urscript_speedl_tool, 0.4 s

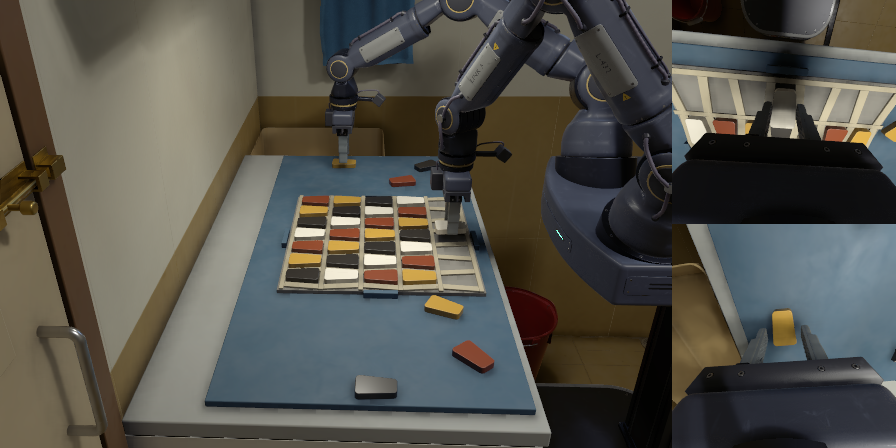R 11 604 1479, 0 100 0, -9 0 -100, 48. L 217 593 1086, 0 100 0, -5 0 -100, 35. Base. Camera 650, -1 48 88, 100 2 0

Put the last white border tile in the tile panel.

speedl(in_tool([0.000, -0.001, 0.035, 0.00, 0.01, 0.00]), a=5) # right
rq_move(236) # right
speedl(in_tool([0.002, 0.000, 0.045, 0.00, 0.01, 0.00]), a=5) # left
rq_move(140) # left
set_base([0.000, 0.000, 0.000])
